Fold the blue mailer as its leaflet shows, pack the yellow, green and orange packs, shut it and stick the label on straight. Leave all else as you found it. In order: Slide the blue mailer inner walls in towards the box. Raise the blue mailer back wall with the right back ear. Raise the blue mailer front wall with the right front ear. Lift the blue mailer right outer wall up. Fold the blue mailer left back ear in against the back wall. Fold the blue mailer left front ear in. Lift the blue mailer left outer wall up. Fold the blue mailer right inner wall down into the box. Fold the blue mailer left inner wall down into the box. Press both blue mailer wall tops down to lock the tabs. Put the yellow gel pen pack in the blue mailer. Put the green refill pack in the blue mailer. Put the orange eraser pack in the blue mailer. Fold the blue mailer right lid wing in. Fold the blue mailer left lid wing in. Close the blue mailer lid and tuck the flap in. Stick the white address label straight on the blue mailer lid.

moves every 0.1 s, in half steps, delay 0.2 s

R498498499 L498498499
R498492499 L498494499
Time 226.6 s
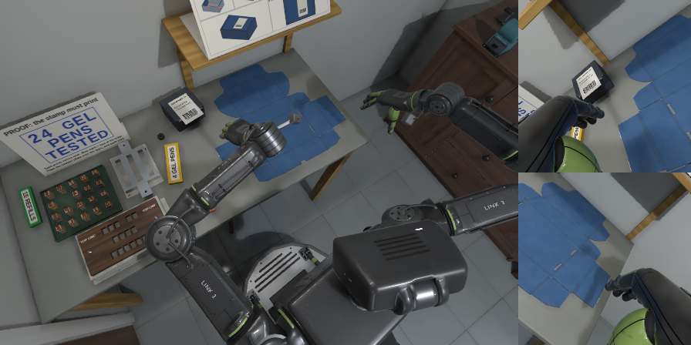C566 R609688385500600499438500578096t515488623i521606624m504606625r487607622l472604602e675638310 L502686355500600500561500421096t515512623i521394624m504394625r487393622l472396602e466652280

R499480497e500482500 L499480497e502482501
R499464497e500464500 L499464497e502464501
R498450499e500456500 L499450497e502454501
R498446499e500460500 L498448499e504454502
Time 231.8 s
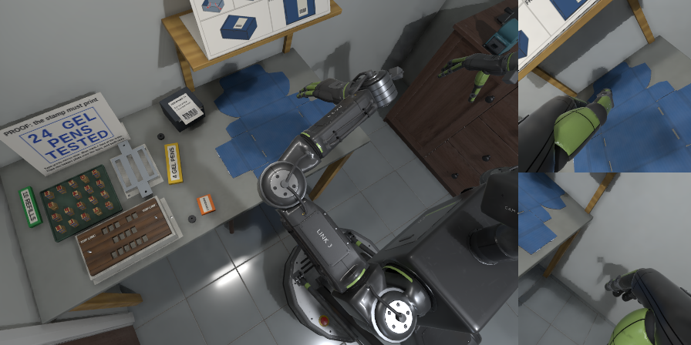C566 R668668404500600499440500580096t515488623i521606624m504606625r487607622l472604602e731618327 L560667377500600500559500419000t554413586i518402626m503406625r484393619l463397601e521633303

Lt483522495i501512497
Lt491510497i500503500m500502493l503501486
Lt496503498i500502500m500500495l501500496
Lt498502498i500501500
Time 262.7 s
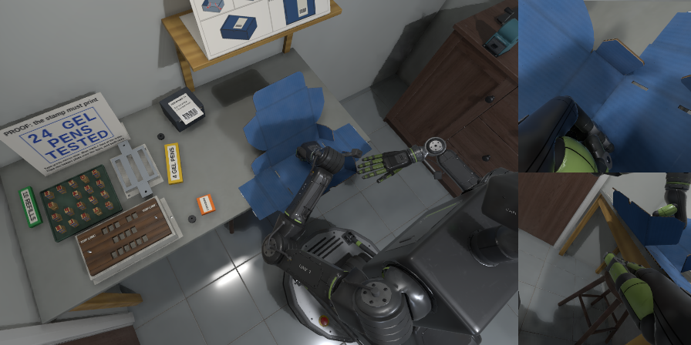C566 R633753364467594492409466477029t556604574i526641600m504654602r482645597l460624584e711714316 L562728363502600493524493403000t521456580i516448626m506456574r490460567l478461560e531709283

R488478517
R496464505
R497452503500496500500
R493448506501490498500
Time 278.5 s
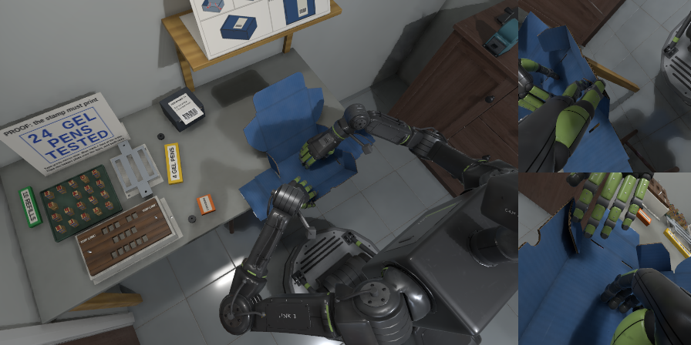C566 R567728363499600500413499452056t515513624i521585625m504583625r487585622l472587609e658703372 L538718318469595500423475442031t555396574i527354592m504346602r482355597l460377585e504692244

L420494468i500501502
L443506456504496491500i500501502
L480526435512488477500i500501502
L507542423515486470500i500500501e520408358
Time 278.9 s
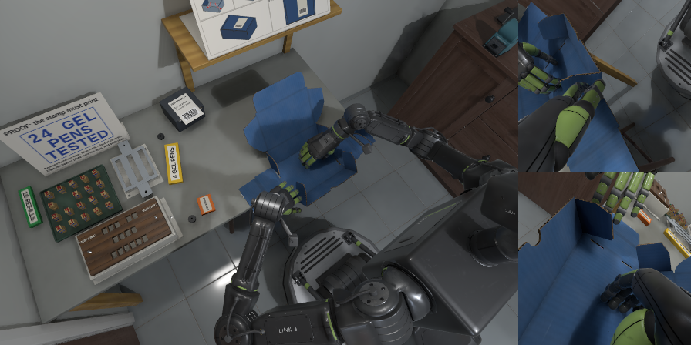C566 R567728363499600500413499452057t515513624i521585625m504583625r487585622l472587609e658703372 L526717313468595500423475442030t555396574i527356595m504346602r482355597l460377585e502686232

L516548424516484468500e518366383
L517550431516484468500
L517576451520480465500
L518614473522476459500
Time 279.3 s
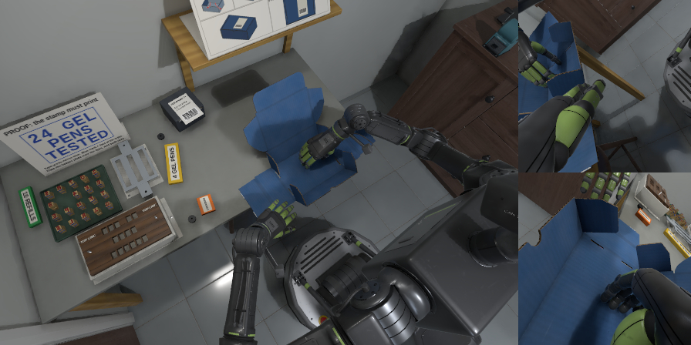C566 R567728363498600500413499452057t515512624i521585625m504583625r487585622l472587609e658703372 L524725297488599508425496434030t555396574i527356596m504346602r482355597l460377585e506667206

L513624495521476461500
L504598515517482470500
L494558534511492481500
L478522551
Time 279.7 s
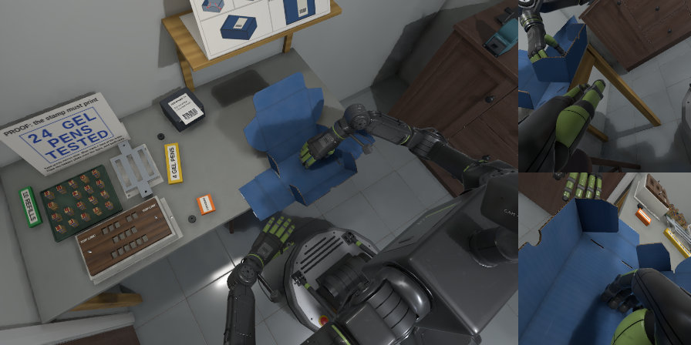C566 R567728363499600500412499452057t515513624i521585625m504583625r487585622l472587609e658703372 L529746290513596523440526424030t555396574i527356597m504346602r482355597l460377585e508664202

L470502554
L472496549
L481490533
L491474516
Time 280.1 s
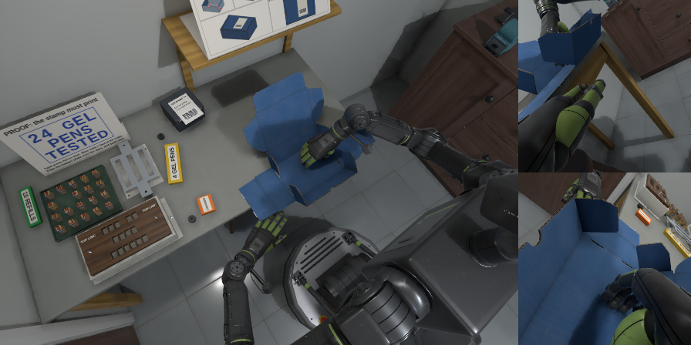C566 R567728363499600500412499452057t515513624i521585625m504583625r487585622l472587609e658703372 L525754298520594528445535424030t555396574i527356597m504346602r482355597l460377585e510680206

L498460506
L498452504500504500500
L495448511499512502500m500500499
L493444521496524505500m500499499
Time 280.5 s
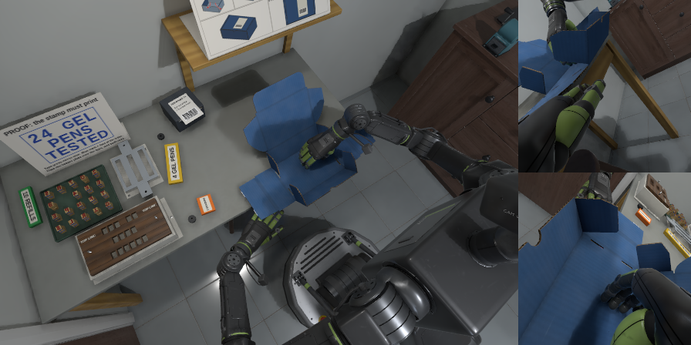C566 R567728363499600500413499452057t515513624i521585625m504583625r487585622l472587609e658703372 L522749303520594528445534424030t555396574i527356597m504346602r482355597l460377585e509680208

L495440526490528509500m500499499
L498434530483524514500m500498497
L499432532481518518500m500498498
L500438535483512519500m499497496
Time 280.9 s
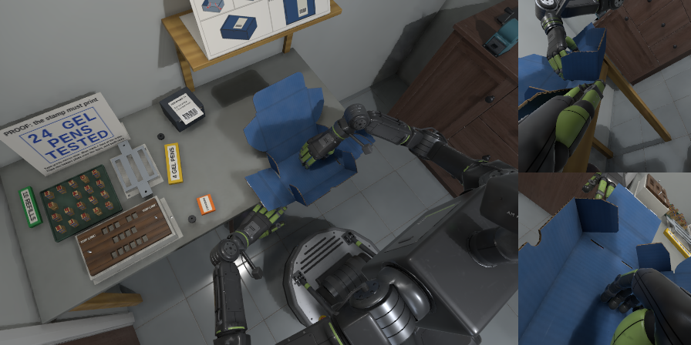C566 R567728363499600500413499452057t515512624i521585625m504583625r487585622l472587609e658703372 L521738305520596521433529431029t555396574i527357597m505349605r482355597l460377585e506678212

L506452537488508512500m499496495
L512468538493504506500m499494493
L499476522m499494493
L470468494499496502500m499495493
